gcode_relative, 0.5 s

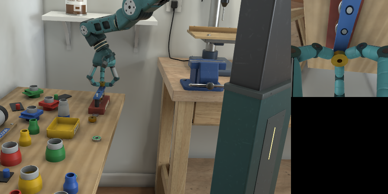R 549 26 72, 6 2 -100, 92 39 6, 24, tips 0 -20 134, 18 10 136, -18 10 136. Base. Camera -500 880 501, 65 -69 -33, -72 -70 6

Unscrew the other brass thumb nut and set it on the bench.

G91 G1 X-0.7 Y-0.1 Z0.4 A-0.9 B3.0 C63.3 S9.6
